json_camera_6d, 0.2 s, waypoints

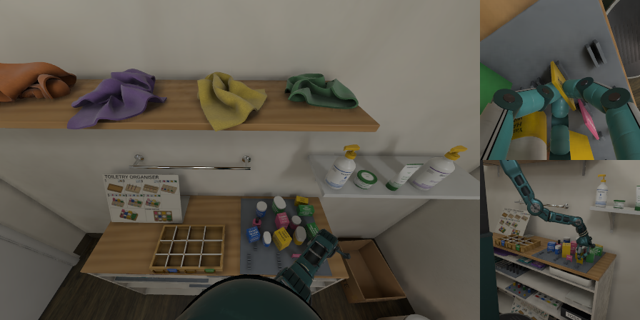R 361 458 801, -11 74 66, -87 25 -42, 0, tips 0 -6 152, 10 6 152, -6 3 151. Base. Head 8 44. Camera 943, 0 -72 -69
{"arm": {"position": [0.361, 0.458, 0.801], "rotation": [0.481, 0.620, -0.620, -0.870, 0.250, -0.425], "gripper": 0.000, "thumb": [0.000, -0.006, 0.152], "index": [0.010, 0.006, 0.152], "middle": [-0.006, 0.003, 0.151]}, "base": [0.000, 0.000, 0.000], "head": [0.139, 0.767]}

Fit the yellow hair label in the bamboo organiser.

{"arm": {"position": [0.335, 0.443, 0.772], "rotation": [0.481, 0.620, -0.620, -0.870, 0.250, -0.425], "gripper": 0.019, "thumb": [0.000, 0.013, 0.139], "index": [-0.016, -0.010, 0.133], "middle": [0.018, -0.010, 0.132]}, "base": [0.000, 0.000, 0.000], "head": [0.139, 0.767]}
